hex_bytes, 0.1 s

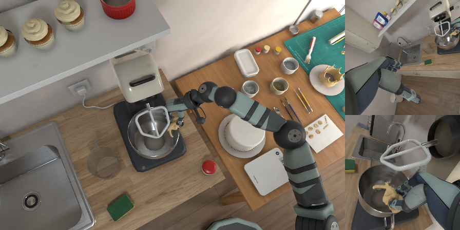R 25 939 343, -14 94 -32, -97 -6 25, 18, tips 14 9 104, 18 38 104, 3 41 107, -11 39 103. L 156 533 -125, 0 100 0, 96 0 -29, 81, tips 13 10 103, 18 -89 104, 3 -89 105, -11 -90 102. Camera 2094, 3 93 36, 100 -4 0

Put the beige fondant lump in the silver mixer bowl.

8088518F884F7F0832F56800800800800800800800800800800800800800800800800800800000800800800800800800800800800800800800
